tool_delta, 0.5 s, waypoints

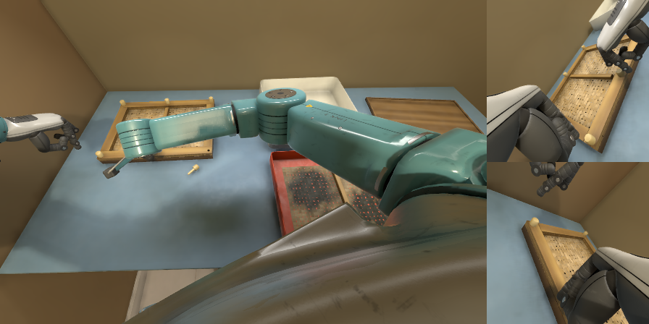R -284 459 318, -5 100 7, -58 -9 81, 0, tips 21 44 80, 17 48 125, 6 44 75. L -467 400 311, 4 100 8, -41 8 -91, 0, tips 21 -44 80, 17 -46 124, 6 -44 75. Base. Head -26 57. Camera 513, 0 84 54, 100 0 0

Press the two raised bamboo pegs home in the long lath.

R491515508t500500500i500500500m500500500 L500499496500500500500t500500500i499499501m500500500 B500500500
